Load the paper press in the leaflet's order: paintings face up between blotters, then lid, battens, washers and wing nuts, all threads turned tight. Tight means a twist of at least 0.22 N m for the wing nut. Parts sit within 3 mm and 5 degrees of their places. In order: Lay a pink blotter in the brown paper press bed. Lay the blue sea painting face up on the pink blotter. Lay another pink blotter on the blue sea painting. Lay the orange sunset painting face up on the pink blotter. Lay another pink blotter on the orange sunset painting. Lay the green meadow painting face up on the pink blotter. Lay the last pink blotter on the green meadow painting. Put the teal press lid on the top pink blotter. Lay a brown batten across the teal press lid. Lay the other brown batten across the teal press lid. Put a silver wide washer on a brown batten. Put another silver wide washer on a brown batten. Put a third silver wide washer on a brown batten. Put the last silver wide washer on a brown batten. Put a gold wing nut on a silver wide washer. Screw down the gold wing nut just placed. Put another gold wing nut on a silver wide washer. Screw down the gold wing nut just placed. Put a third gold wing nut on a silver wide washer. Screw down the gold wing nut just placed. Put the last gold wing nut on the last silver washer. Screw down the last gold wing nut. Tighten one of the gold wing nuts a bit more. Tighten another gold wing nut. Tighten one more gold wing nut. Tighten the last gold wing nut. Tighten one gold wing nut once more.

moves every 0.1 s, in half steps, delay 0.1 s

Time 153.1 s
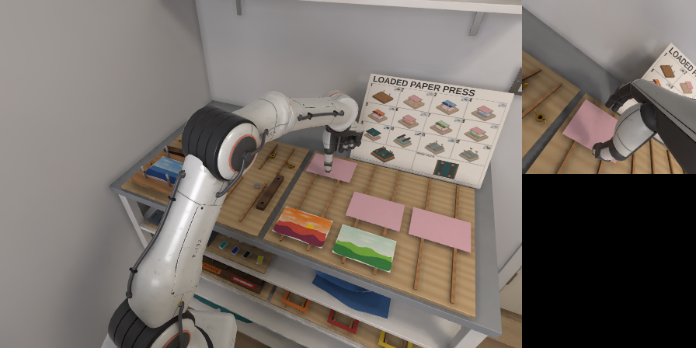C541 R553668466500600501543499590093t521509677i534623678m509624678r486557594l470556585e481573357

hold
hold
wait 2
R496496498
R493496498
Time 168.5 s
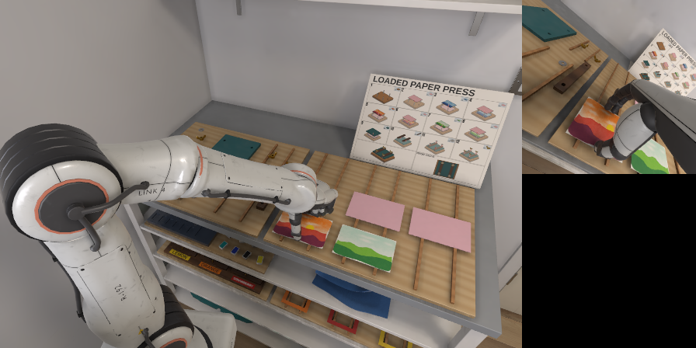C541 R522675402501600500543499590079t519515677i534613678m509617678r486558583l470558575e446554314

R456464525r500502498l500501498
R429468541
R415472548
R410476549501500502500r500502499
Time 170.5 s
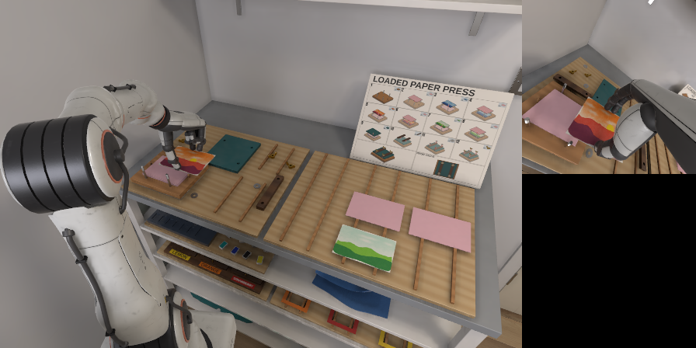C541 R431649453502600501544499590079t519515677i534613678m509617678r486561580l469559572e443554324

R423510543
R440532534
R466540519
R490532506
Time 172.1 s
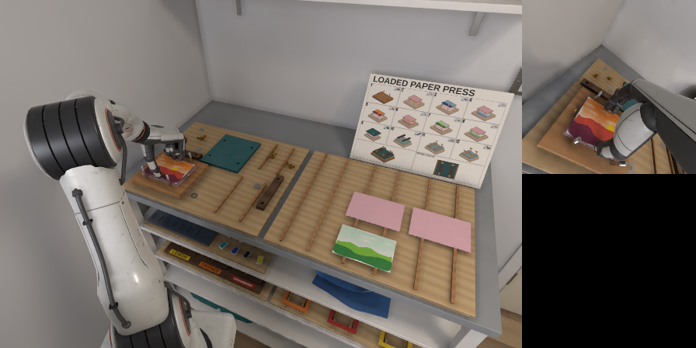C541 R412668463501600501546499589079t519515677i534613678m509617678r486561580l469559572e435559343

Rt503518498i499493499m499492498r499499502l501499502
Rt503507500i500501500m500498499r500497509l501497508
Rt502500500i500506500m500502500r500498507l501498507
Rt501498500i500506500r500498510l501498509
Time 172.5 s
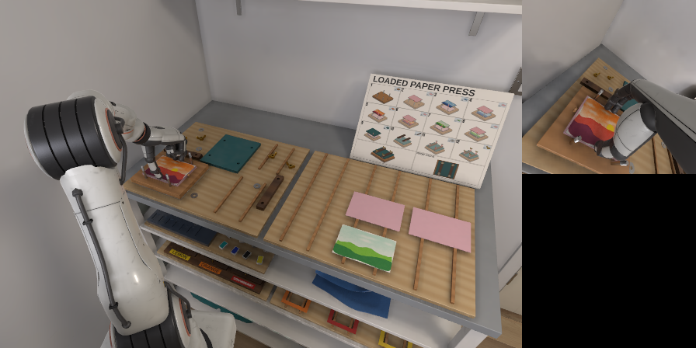C541 R412669463501600501546499589079t520515677i534614678m509618678r486559583l469557575e435559343

Rt501497500m500501500
Ri500501500r500499504l500500503
Rt500499500r500500502l500500501
Rr500500501
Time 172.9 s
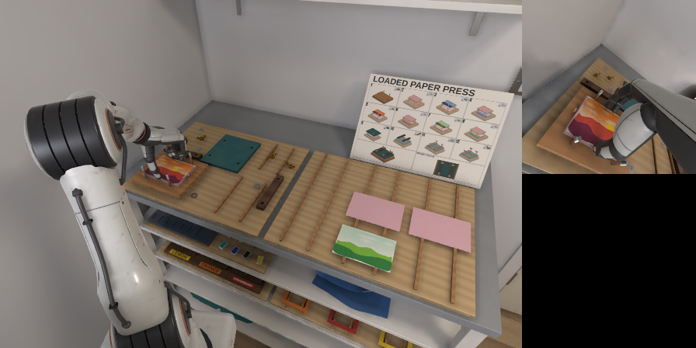C541 R412668463501600501546499589085t522513677i534619678m509620678r486557593l469555584e435559343

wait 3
R502478499t500496500i500504500m500504500
R503456497
R509430495
R519420491
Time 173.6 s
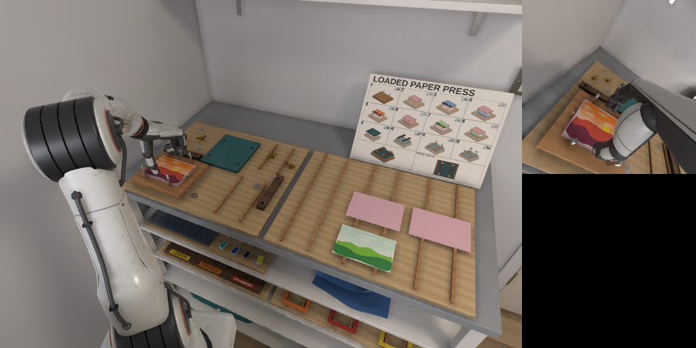C541 R412662463501600501546498589092t521510677i534623678m509623678r486557594l470555585e435559341

R543418486
R567432479
R588462473
R597492471
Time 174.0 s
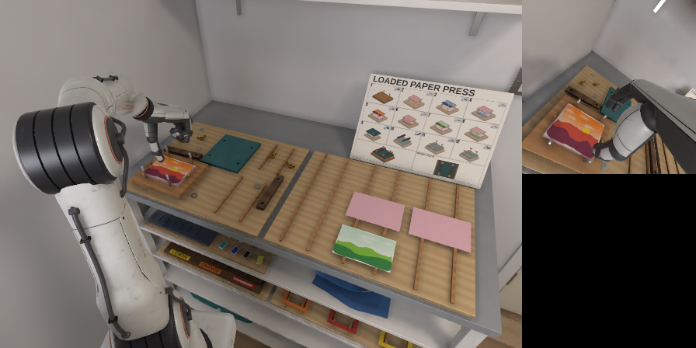C541 R423646460501600502546498589093t521509677i534623678m509624678r486557594l470555585e440556332

R601508470
R601512467
R600514469
R600514469502498499500
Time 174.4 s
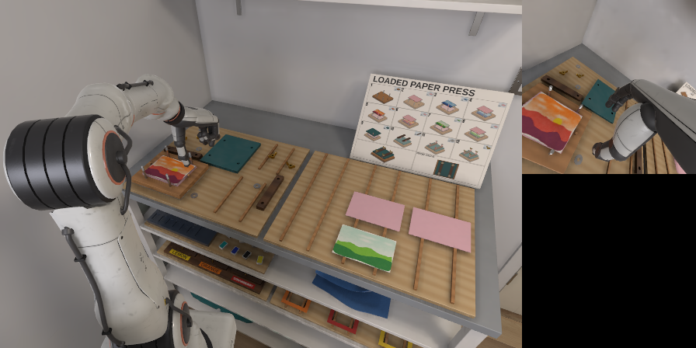C541 R445648453500600501546499589093t521509677i534623678m509624678r486557594l470555585e444554323

R601514470
R598512470
R600514469499502498500
R600514469
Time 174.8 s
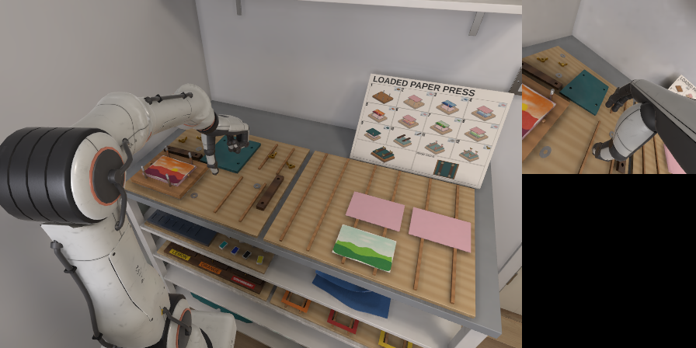C541 R467652447500600502545498590093t521509677i534623678m509624678r486557594l470555585e446554317

R600514469
R600512469500500497500
R598514470
R601514470
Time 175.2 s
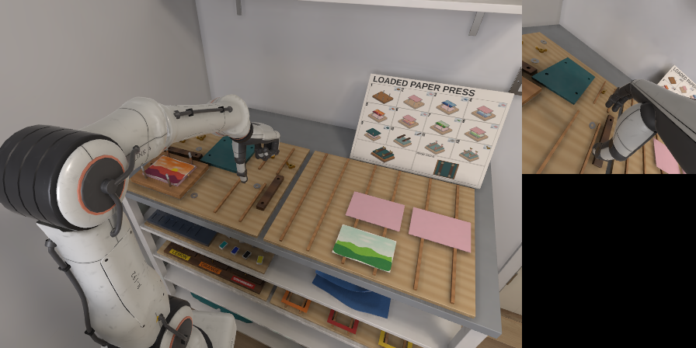C541 R489655440500600502544499590093t521509677i534623678m509624678r486557594l470555585e446554316

R601514470499500498500
R598514470
R600514469
R598512470
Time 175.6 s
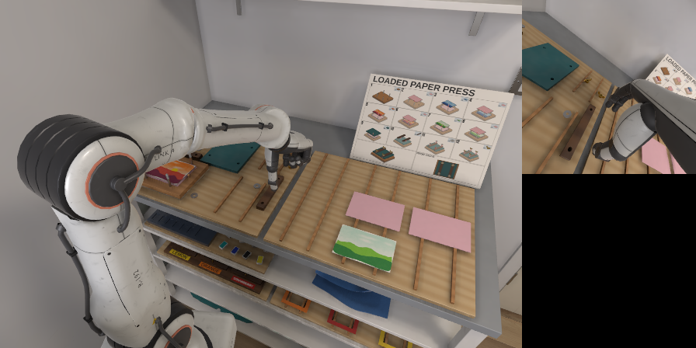C541 R511658434499600501544499590093t521509677i534623678m509624678r486557594l470555585e449554320

R600514469
R600514469
R598514470
R598514470
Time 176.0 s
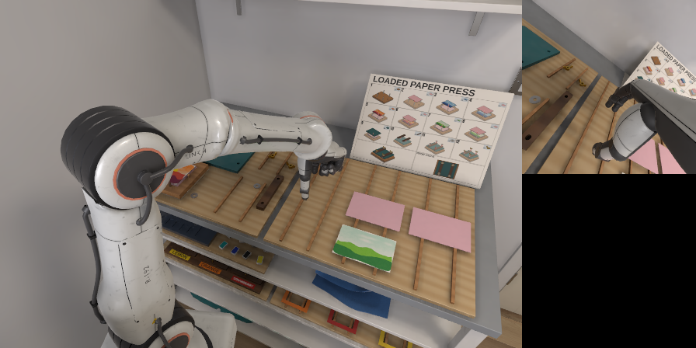C541 R533661428499600501544499590093t521509677i534623678m509624678r486557594l470555585e457555326

R600514469500498497500
R597514468
R598514470
R597514471
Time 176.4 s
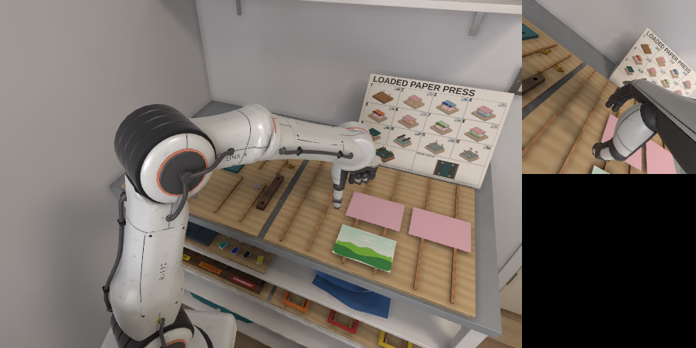C541 R556665421500600501543499590093t521509677i534623678m509624678r486557594l470555585e468558331

R590512472
R577510475499500498500
R555506481
R535502488
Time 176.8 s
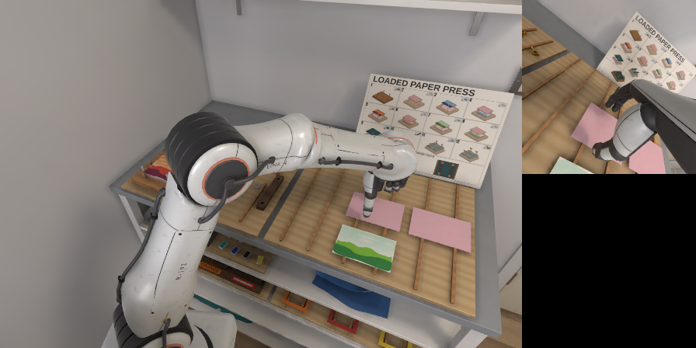C541 R574668416499600501543500590093t521509677i534623678m509624678r486557594l470555585e481564335

R514500495
hold
hold
hold
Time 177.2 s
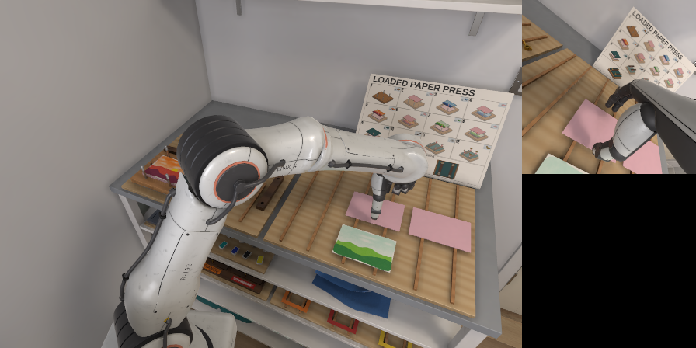C541 R578668415500600501543500590093t521509677i534623678m509624678r486557594l470555585e484566335

hold
hold
R494496500
hold
hold
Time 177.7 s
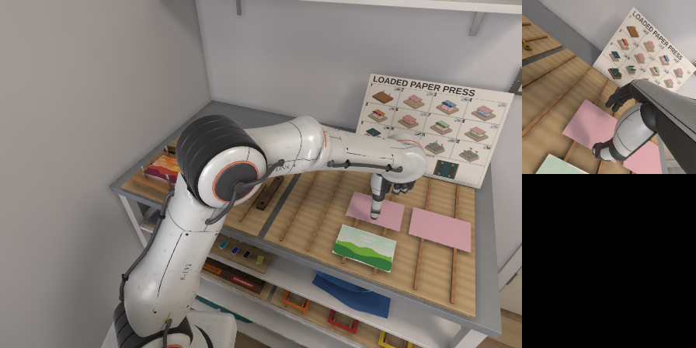C541 R577668415500600501543499590093t521509677i534623678m509624678r486557594l470555585e484565335

hold
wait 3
R497510500
R498520501
R498524501
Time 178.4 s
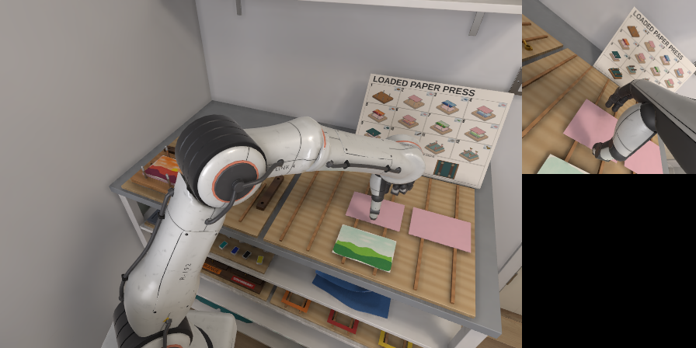C541 R577670415500600501543500590093t521509677i534623678m509624678r486557594l470555585e484565335

R499520498
R499518498
R499514498
R497508500
